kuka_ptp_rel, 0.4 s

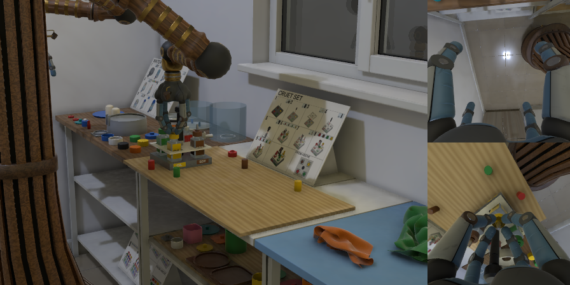R joints 37 53 -109 116 48 -92 -12, 453 -7 157, 1 0 -100, -13 99 0, 24, tips 0 -22 179, 22 0 179, 0 22 179, -23 0 179. L joints 20 68 101 131 -66 -96 -20, 111 655 309, 0 0 -100, 66 -75 0, 195, tips 0 110 179, 110 0 179, 0 -110 179, -110 0 179. Torso joints 560. Base. Camera -548 -2062 698, 48 84 -25, 87 -49 0

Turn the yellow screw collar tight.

R: PTP_REL {A1 0.33, A2 -1.34, A3 -0.23, A4 -0.87, A5 -1.40, A6 -0.35, A7 1.71}
